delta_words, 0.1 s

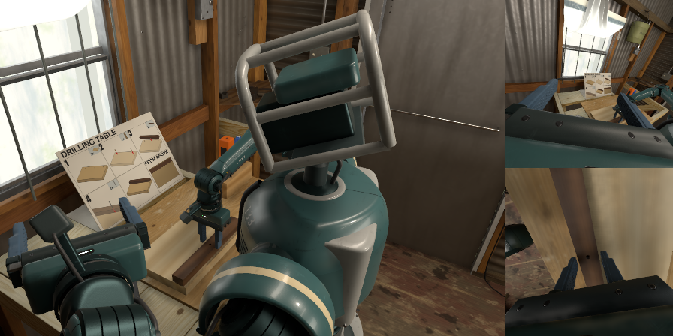R -102 743 850, 0 100 1, -88 0 48, 43. L -212 297 371, -49 7 87, 87 1 49, 110. Base. Camera 1702, 1 50 87, 100 -3 0

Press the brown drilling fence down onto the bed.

R right 19 up 5 away 34 tipaway 0 close 23 L right 0 B500500500
